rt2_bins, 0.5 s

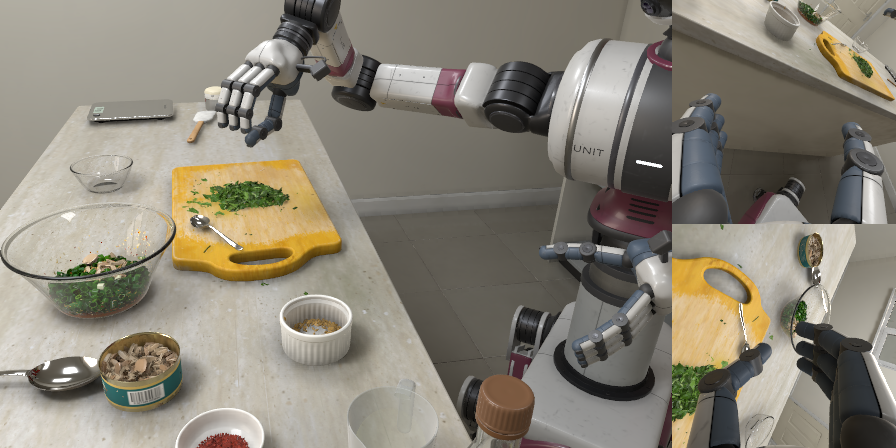R 523 -520 201, 72 -1 -70, 70 -2 72, 26, tips 0 -23 145, 23 21 146, 0 21 146, -23 21 147. L 455 -30 50, 40 -80 -45, -69 -58 43, 126, tips 0 76 145, 23 -74 147, 0 -74 147, -23 -74 147. Camera 1158 76 473, -74 -50 -45, -57 82 2

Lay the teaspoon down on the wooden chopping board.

1 128 128 128 128 128 128 201 128 128 128 128 128 128 128 128 128 128 128 128 128 128 128 128 128 128 0 128 128 128 128 128 128 128 128 128 128 128 128
